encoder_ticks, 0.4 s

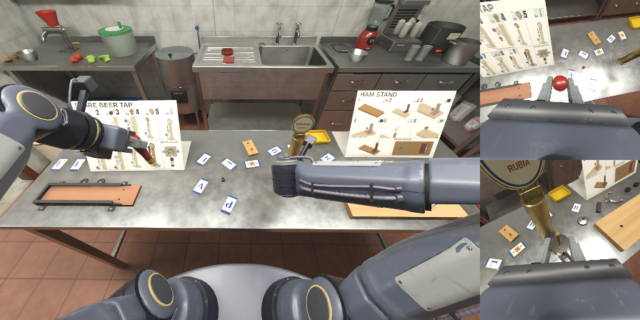R joints 6 13 42 130 -88 68 116, 433 -195 196, 68 -41 -61, -51 -86 0, 34. L joints 36 -24 25 108 11 56 -35, 389 267 333, 60 -16 -79, -26 -97 0, 28. Torso joints 526. Base. Head 0 49. Camera 49 0 657, 66 0 -75, 0 -100 0
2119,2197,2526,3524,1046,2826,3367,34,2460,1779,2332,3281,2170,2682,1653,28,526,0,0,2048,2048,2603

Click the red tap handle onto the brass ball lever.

2065,2281,2519,3460,1090,2982,3451,26,2460,1779,2331,3282,2170,2681,1652,0,527,0,0,2048,2046,2603
